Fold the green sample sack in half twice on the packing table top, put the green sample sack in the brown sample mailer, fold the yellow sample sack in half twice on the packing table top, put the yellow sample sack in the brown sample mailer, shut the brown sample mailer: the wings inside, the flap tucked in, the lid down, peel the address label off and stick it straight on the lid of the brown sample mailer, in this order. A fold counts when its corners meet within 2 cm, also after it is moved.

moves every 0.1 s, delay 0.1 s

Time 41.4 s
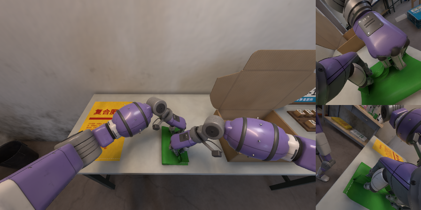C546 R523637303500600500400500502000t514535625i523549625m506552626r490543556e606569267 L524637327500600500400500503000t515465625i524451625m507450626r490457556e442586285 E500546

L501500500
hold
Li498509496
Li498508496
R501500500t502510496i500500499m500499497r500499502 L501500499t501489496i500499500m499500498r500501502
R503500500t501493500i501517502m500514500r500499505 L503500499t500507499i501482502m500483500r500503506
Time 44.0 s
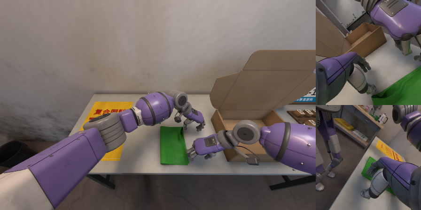C546 R544632296500600500400500502049t515515625i524579625m507579626r490540566e619557252 L544632334500600500400500503049t515486624i524421626m507421625r490460566e461574294 E500546

R489516500 L490516500
R496521500 L497520500
R501519500 L501518500
R502513500 L502513500
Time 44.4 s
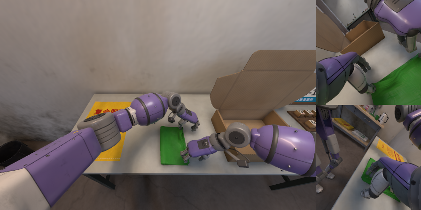C546 R539637295500600500400500502049t515515625i524579625m507579626r490540566e616562255 L539637335500600500400500503049t515486624i524421626m507421625r490460566e459576293 E500546

R504500500 L503500500
R504487500 L504487499
R501475502e505486500 L501475498
R496471505e503487504 L496471494
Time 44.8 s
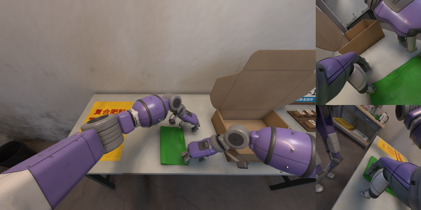C546 R540637295500600500400500502049t515515625i524579625m507579626r490540566e616561254 L540637335500600500400500503049t515486624i524421626m507421625r490460566e460576293 E500546

R487475512 L486476488
R479485517 L477486482
R479492517 L477492483
R484496512 L484496488
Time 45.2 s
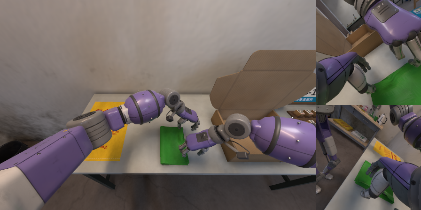C546 R535628300500600500400500502049t515515625i524579625m506579626r490540566e615560259 L535628331500600501400500503049t515486624i524421626m507421625r490460566e449575294 E500546

R492498506 L492499493
hold
hold
hold
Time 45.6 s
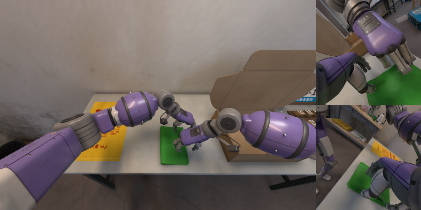C546 R531627303500600500400500502049t515515625i524579625m506579626r490540566e612562262 L531627327500600500400500503049t515486624i524421626m507421625r490460566e443575293 E500546

hold
B499499500
B491498500
B476496500
B461493500
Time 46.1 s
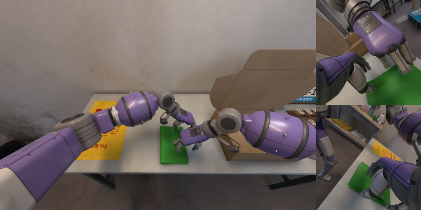C546 R531627302500600500400500502049t515515625i524579625m506579626r490540566e612561262 L531627327500600500400500503049t515486624i524421626m507421625r490460566e443575293 E500546

B453491500
B452491500
B460492500
B475495500
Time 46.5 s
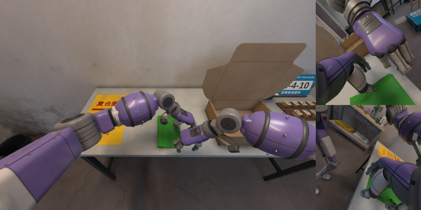C546 R531627303500600500400500502049t515515625i524579625m507579626r490540566e612562266 L531627327500600501400500503049t515486624i524421626m507421625r490460566e442576297 E500546

L499501503
hold
hold
hold
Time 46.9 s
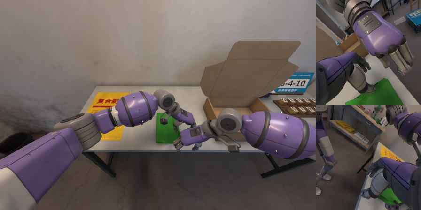C546 R531627303500600500400500502049t515515625i524579625m506579626r490540566e613562262 L531627327500600500400500503049t515486624i524421626m507421625r490460566e443575293 E500546

hold
hold
hold
hold
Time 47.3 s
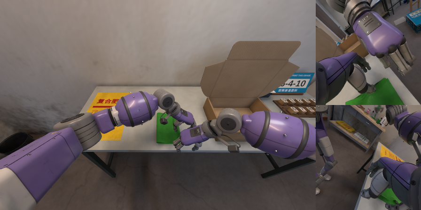C546 R531627303500600500400500502049t515515625i524579625m507579626r490540566e613562262 L531627327500600500400500503049t515486624i524421626m507421625r490460566e443575294 E500546

hold
hold
hold
Re501493504
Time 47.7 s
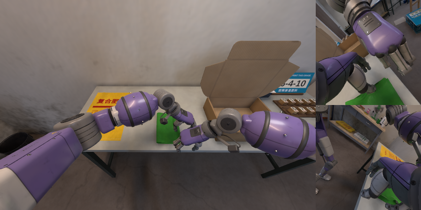C546 R531627303500600500400500502049t515515625i524579625m507579626r490540566e613562262 L531627327500600500400500503049t515486624i524421626m507421625r490460566e443575294 E500546

Re501489506
R498500503t500495500i500505500m500505500 L498501503500499500500
R496502508500501500500t500490500i500510500m500510500 L495502508500497500500
R491505517t500487500i500512500m500512500 L491505516500494500500
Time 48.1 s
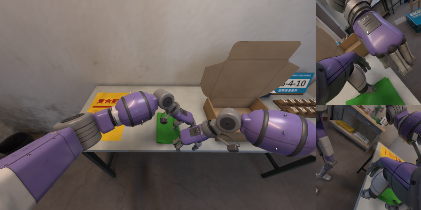C546 R531627304500600500400500502054t515512625i524582625m507582626r490540566e613559264 L530627328500600500400500502049t515486624i524421626m507421625r490460566e443575294 E500546

R487506526500502500500 L486506524500491500500
R484508531500502500500 L483508529500489500500
R484508532500502500500 L482508531500489500500
R484508532500502500500 L482508531500489500500
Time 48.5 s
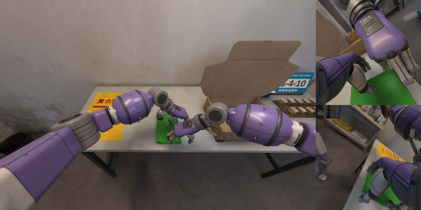C546 R525630315500600500400500505075t515501625i524592625m507592626r490540566e606563271 L524630338500600500401500488049t515486624i524421626m507421625r490460566e442575293 E500546

R483508533501503500500 L482508531500488500500
R484509531 L483509529501489500500
R486510528501502500500 L484510526501490500500
R489512521500502500500 L488512520500492500500
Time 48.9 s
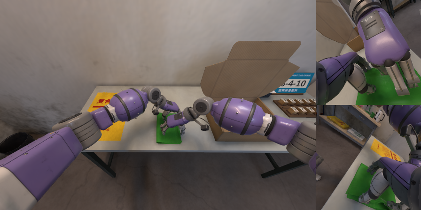C546 R518634328500600500400500508076t515501625i524592625m507592626r490540566e596567280 L517634351500600500404500473049t515486624i524421626m507421625r490460566e443575294 E500546

R494515513 L494515512500495500500
R498515504 L498515504
R499512497 L499512498
R499507490 L500507490
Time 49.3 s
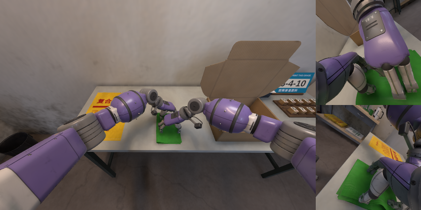C546 R516639333500600500400500509076t515501625i524592625m507592626r490540566e589571283 L514640355500600500406500466049t515486624i524421626m507421625r490460566e446576293 E500546

R500503481 L500503481
R501502474e515497490 L500502474e477506493
R501502470m500501500e516496489 L500502470
R500500470 L500502470m499500500
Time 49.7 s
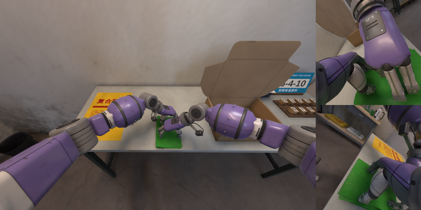C546 R516640325500600500400500510076t515501625i524592625m506592625r490540566e593571280 L514640347500600501406501466049t514485624i523421626m507421625r490460566e440579291 E500546

R500497472i500501500 L499502473
R500491480500501500500 L499501480t501500500
R501484489 L499502488
R501483495502505501500 L500502494
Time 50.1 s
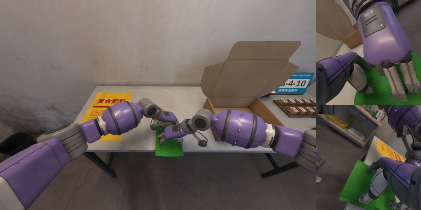C546 R516638315500600501401500510077t515501625i524593625m506593626r490540566e599570276 L514640337501600500406501466049t514485624i523421625m506421625r490460566e433581287 E500546

R500487496503510503500t500505500i500497500m500497499r500500499 Li501501500
R500492495504514505500t500501500i500499500m500499500r500500501 Lm501500500
R500495494506516506500 Lt502500500
R499496493506517506500t500498500i500501500m500501500r500500501
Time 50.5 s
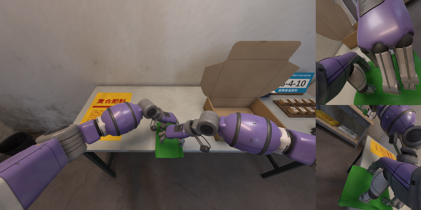C546 R516633313495600506404494526073t515503625i524591625m506591625r490540566e603568271 L514640337501600500406501466049t514485624i524421625m506421625r490460566e432581287 E500546

R499496494506517506500m500501500
R499497494506517505500
R499497494507518506500
R500497494507517506500 Lm500499501
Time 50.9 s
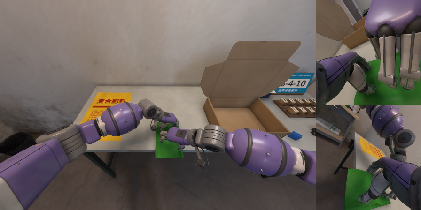C546 R515631310490598517414483548075t515502625i524592625m506592625r490540567e607573261 L514640337501600500406501466049t515485624i524421625m507421625r490460566e432581287 E500546

R500497494507517506500
R499497494507518505500
R499497494506518505500
R499497494506518506500 Lm499499500
